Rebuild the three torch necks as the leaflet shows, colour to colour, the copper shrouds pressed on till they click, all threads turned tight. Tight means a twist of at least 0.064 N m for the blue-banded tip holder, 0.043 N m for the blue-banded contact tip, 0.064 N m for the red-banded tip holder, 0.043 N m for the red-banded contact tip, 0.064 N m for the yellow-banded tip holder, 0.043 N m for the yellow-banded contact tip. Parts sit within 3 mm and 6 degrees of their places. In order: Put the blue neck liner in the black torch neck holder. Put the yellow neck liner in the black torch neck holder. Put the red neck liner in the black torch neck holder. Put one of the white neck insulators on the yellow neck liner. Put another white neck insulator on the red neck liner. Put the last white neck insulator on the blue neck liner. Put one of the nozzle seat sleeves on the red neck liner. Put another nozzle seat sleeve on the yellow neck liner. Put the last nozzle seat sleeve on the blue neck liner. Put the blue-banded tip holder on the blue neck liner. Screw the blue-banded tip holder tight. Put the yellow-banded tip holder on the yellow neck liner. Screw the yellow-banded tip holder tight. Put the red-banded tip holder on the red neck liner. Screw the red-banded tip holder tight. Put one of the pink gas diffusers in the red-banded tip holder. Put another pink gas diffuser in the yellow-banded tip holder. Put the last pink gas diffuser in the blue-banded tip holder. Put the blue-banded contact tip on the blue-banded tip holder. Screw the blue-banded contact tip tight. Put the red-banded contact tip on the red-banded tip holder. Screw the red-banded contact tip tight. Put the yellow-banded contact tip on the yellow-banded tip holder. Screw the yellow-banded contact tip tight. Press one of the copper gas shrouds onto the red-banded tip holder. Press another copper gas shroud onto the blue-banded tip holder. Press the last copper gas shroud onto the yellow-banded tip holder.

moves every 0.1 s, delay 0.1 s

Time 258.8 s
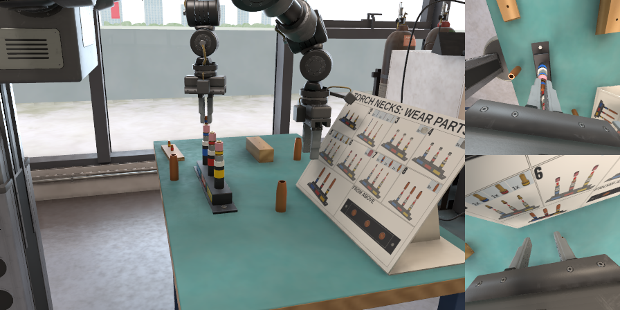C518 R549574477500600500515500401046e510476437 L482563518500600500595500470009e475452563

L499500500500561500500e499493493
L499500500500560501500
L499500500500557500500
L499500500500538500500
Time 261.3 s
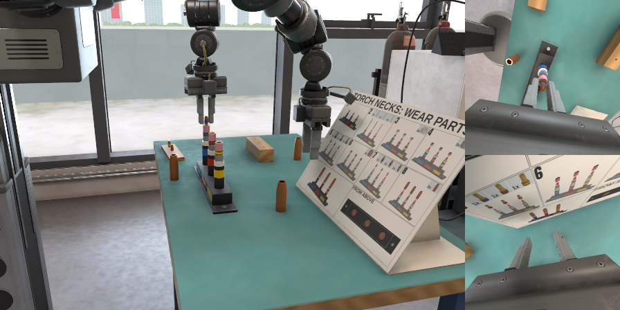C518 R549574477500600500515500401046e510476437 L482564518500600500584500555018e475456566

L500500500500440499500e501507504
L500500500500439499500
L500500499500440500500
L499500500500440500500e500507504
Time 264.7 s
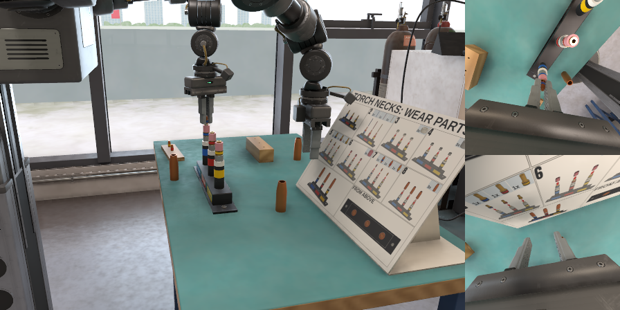C518 R549574477500600500515500401046e510476437 L482564518500600500407500463009e475466571

L499500499500561500500
L499500499500561500500e500492497
L499500499500560500500
L499500499500561500500
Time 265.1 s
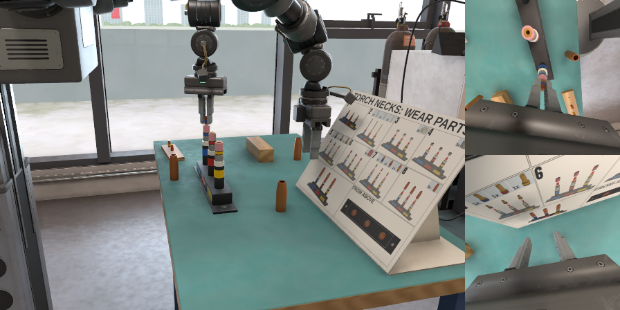C518 R549574477500600500515500401046e510476437 L482564518500600500410500543009e475463570

L499500499500561500500e500492496
L499500499500561500500
L499500499500561500500
L499500500500560500500
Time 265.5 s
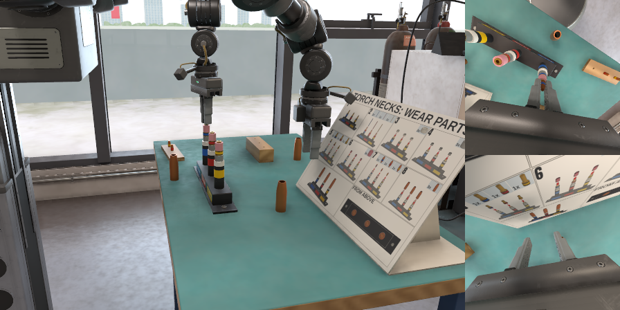C518 R549574477500600500515500401046e510476437 L482564518500600500471500596009e475460569

L499500500500561500500e499490494
L499500500500561500500
L499500500500561500500
L499500500500561500500
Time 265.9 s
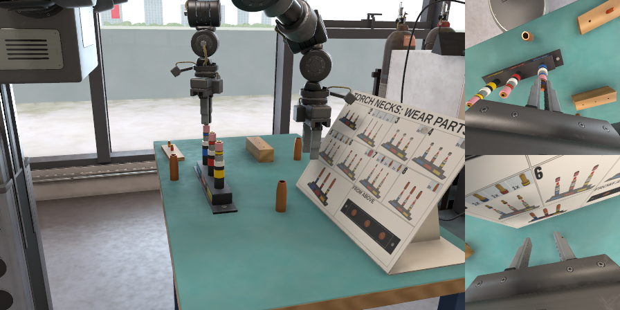C518 R549574477500600500515500401046e510476436 L482564518500600500550500586009e475457567

L499500500500561500500
L499500500500560500500e500492493
L499500500500561500500
L499500500500561500500
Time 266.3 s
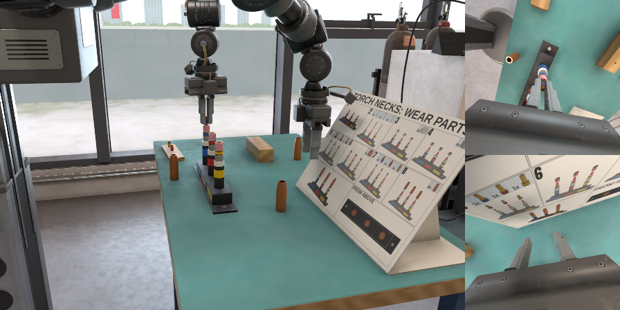C518 R549574477500600500515500401046e510476437 L482564518500600500598500522009e475454564

L499500500500561500500
L499500500500561500500e499492493
L500500500500561500500
L500500500500561500500
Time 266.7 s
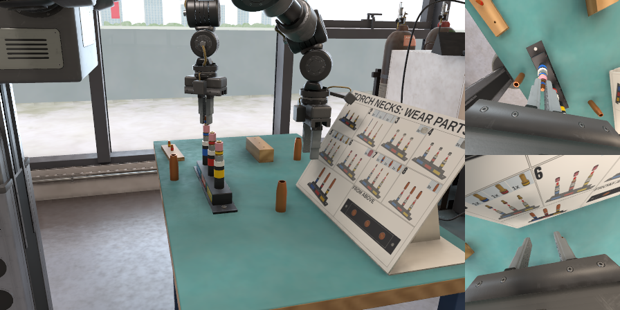C518 R549574477500600500515500401046e510476437 L482564518500600500582500442009e475451562

L500500500500561500500e499492493
L500500500500548500500
L500500500500526500500
hold
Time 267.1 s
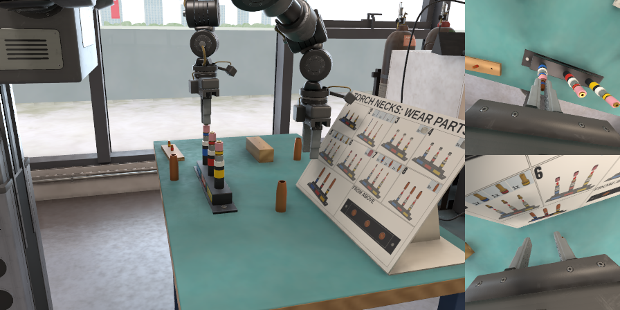C518 R549574477500600500515500401046e510476437 L482564518500600500523500403009e474449560

hold
L500500500500500500500
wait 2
L500500500500500500509
hold
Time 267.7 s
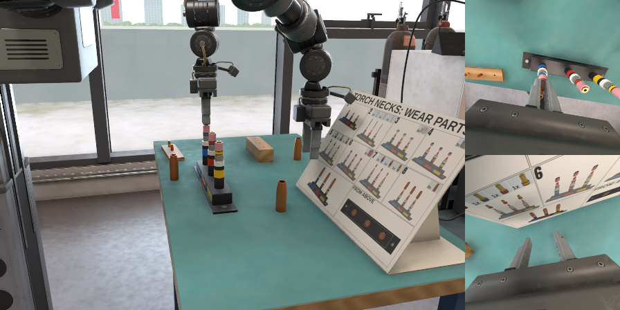C518 R549574477500600500515500401046e510476437 L482564518500600500520500402009e474449560

hold
hold
L500500500500496500500
L500500500500478500500
